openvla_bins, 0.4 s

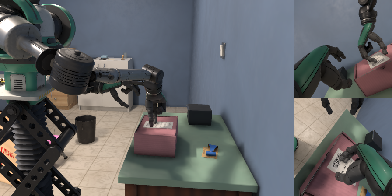R 20 94 1059, 2 99 14, 12 -14 98, 35, tips 15 21 125, 23 71 125, 6 72 125, -10 41 66, -21 39 60. L -66 5 1165, 73 68 4, -67 69 27, 60, tips 15 -9 124, 24 -84 125, 6 -84 125, -10 -40 66, -21 -39 59. Base. Camera 450, 1 -97 -25

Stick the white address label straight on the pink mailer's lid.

128 103 103 128 128 128 158 128 118 128 128 137 128 128 138 128 128 128 128 128 128 128 128 128 128 128 128 128 160 128 128 128 128 128 128 128 128 128 128 128 128 128 128 128 128 128 128
